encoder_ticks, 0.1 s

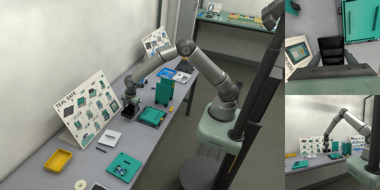R joints -21 42 2 93 -2 44 118, 564 213 75, 1 0 -100, -100 7 -1, 75. Torso joints 522. Camera 50 1105 989, 35 -71 -61, -89 -46 3
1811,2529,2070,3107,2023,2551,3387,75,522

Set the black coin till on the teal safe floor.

1829,2455,2072,3218,2025,2520,3361,70,521
